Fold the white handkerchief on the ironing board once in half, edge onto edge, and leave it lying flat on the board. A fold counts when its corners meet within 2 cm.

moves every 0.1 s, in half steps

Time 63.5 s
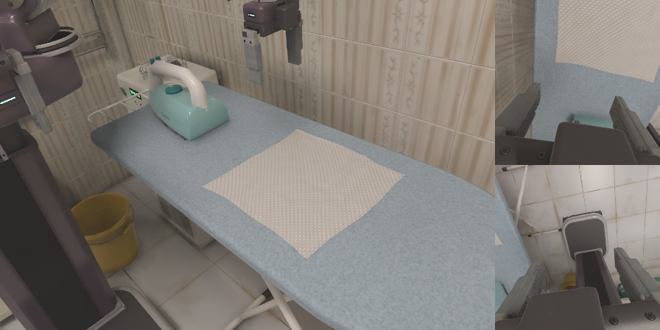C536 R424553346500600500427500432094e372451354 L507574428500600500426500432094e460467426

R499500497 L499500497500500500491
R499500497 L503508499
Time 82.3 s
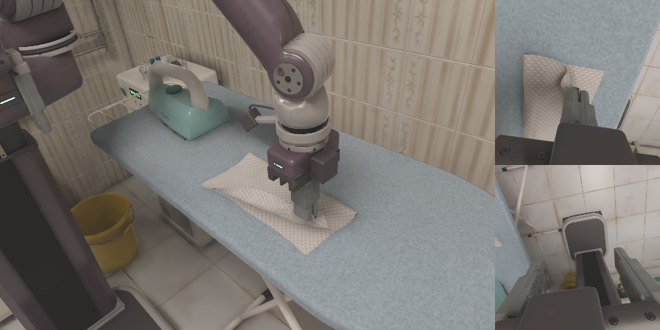C536 R424553346500600500427500432094e372451354 L512603361500600500425500434002e469499386

L500504491
L497508483
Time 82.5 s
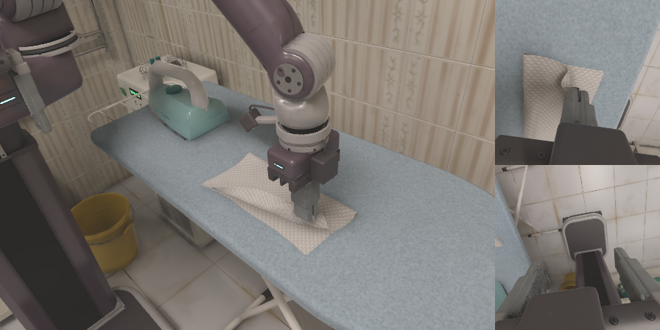C536 R424553346500600500427500432094e372451354 L512603360499600500425500434002e469500386

L493512472
L492516465498500499500
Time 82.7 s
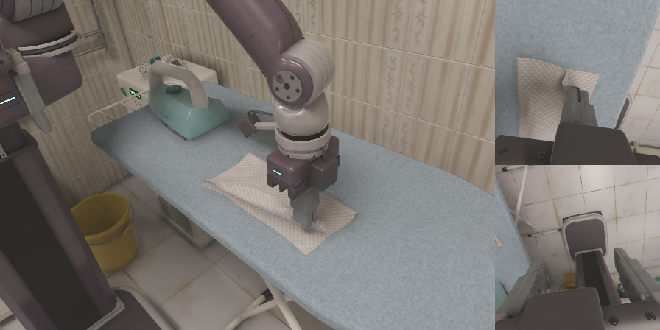C536 R424553346500600500427500432094e372451354 L511605357499600500425500434002e469501384

L490526469
L493532477
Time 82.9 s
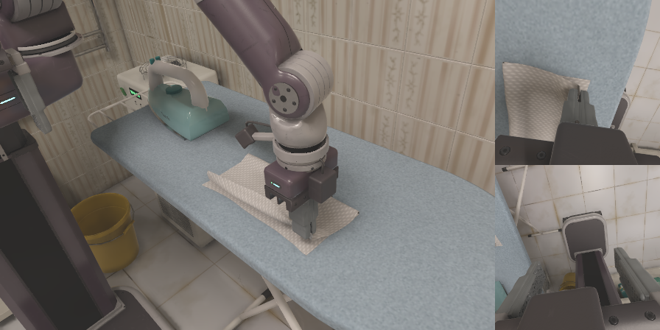C536 R424553346500600500427500432094e372451354 L510607354500600500425500434002e468504382

L493528486
L497518492
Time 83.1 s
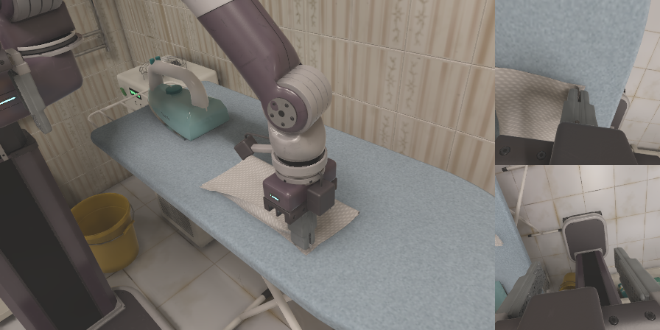C536 R424553346500600500427500432094e372451354 L510610353500600500425500434002e468506381

L499510497
hold
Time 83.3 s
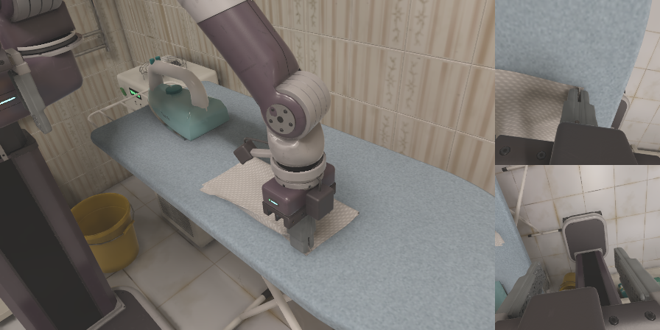C536 R424553346500600500427500432094e372451354 L509611352500600499425499434002e468507381

hold
hold
L501502498501500498523
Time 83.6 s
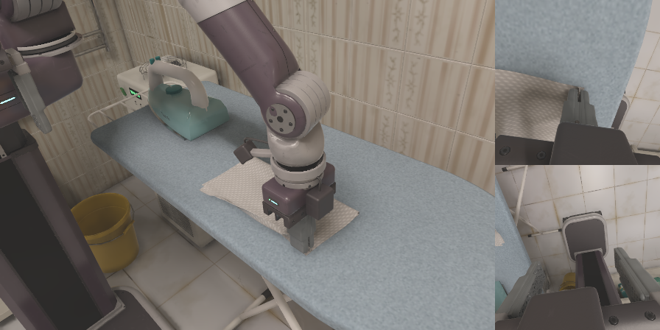C536 R424553346500600500427500432094e372451354 L509611352500600499425499434002e468507381

hold
hold
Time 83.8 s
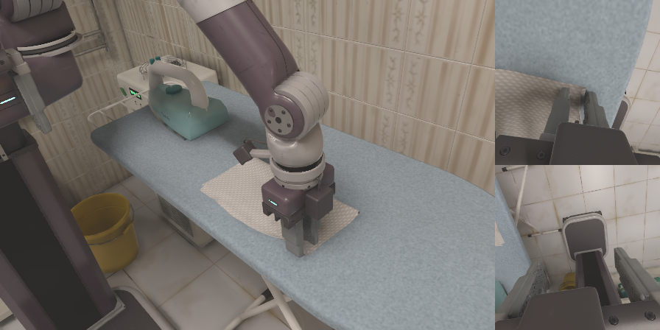C536 R424553346500600500427500432094e372451354 L509612352501600500425500434025e468507381

hold
L499494497
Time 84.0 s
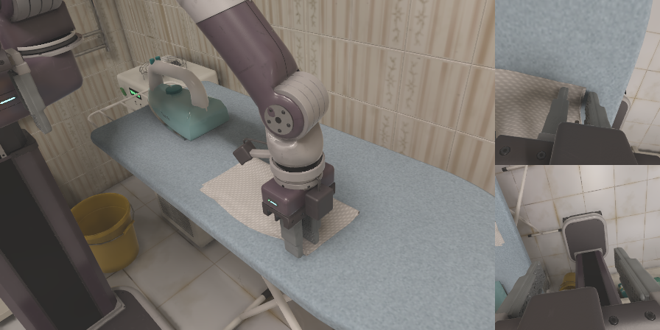C536 R424553346500600500427500432094e372451354 L509611352501600500425500434025e468507381

L499482497
L498464499
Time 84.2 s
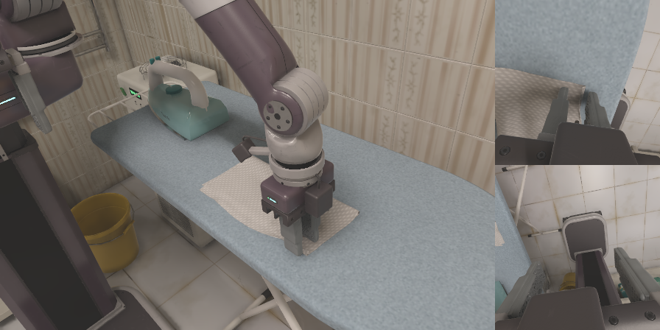C536 R424553346500600500427500432094e372451354 L509610352501600499425500434025e468505381

L495444502502500501500
L481430511
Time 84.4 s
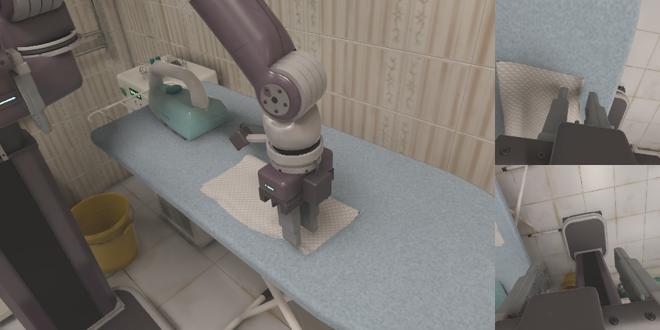C536 R424553346500600500427500432094e372451354 L508603353501600500425500434025e466500382

L466422519
L459422525
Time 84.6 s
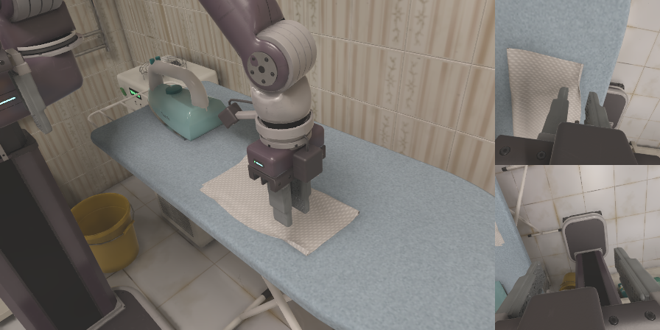C536 R424553346500600500427500432094e372451354 L505595355501600500425501434025e463491384

L461430526
L471446519
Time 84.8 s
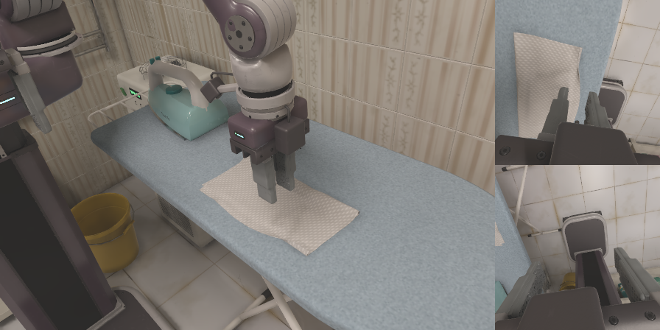C536 R424553346500600500427500432094e372451354 L500587358501600500425501434025e459482386

L481464511
L490482506
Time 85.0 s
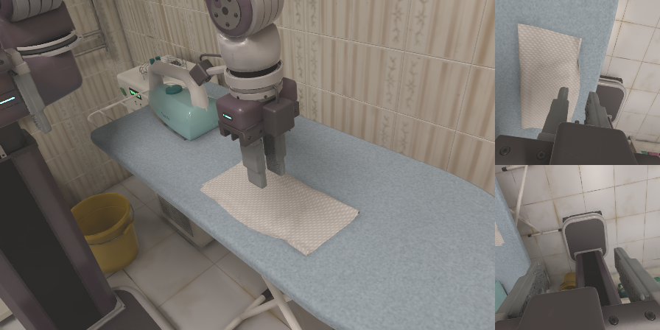C536 R424553346500600500427500432094e372451354 L498582360501600500425501434025e457478388

L497494501
L498500499
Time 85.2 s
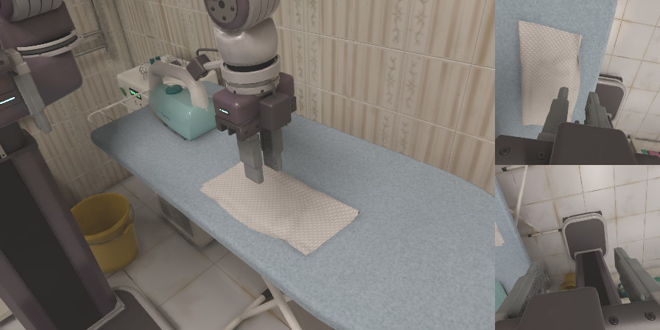C536 R424553346500600500427500432094e372451354 L498582360501600500425501434025e457477388

hold
hold
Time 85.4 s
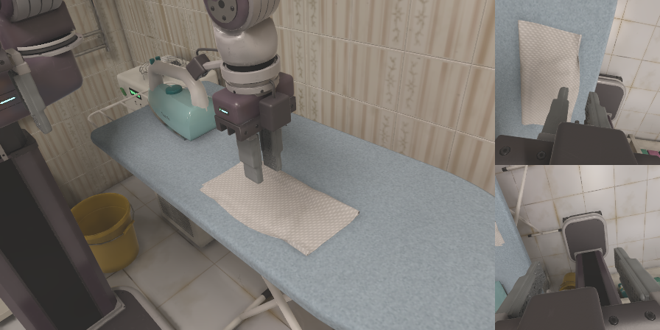C536 R424553346500600500427500432094e372451354 L498581360501600500425500434025e457477388

hold
hold
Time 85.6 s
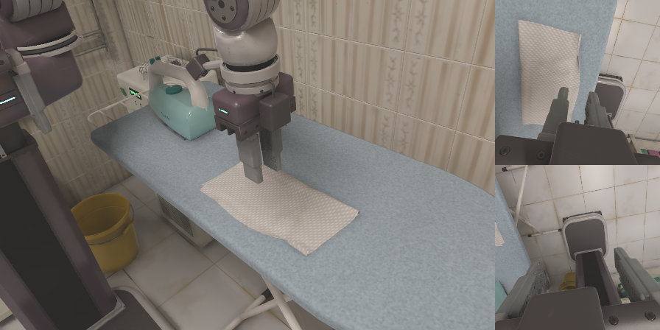C536 R424553346500600500427500432094e372451354 L497581360500600500425500434025e457477388

hold
hold
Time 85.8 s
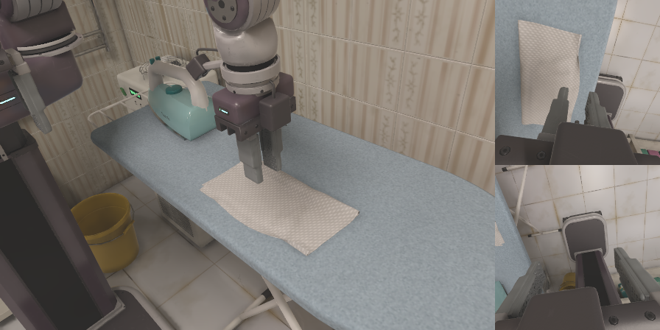C536 R424553346500600500427500432094e372451354 L497581360500600500425500434025e457477388

done
